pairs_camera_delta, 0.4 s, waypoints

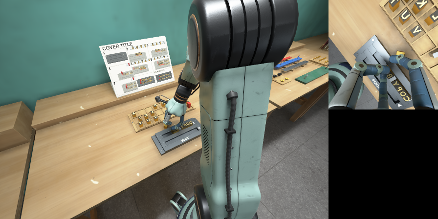R 19 77 660, -31 79 53, 61 -26 75, 22, tips 0 8 128, 22 12 146, -21 12 147. Base. Camera 577, 0 -72 -69

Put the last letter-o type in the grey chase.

position x=-6 y=-16 z=+22 rotation rx=-9.0 ry=-11.5 rz=-7.7 grip=+8 thumb thumb_x=+0 thumb_y=+13 thumb_z=-12 index index_x=+0 index_y=+0 index_z=+0 middle middle_x=+0 middle_y=+0 middle_z=+0
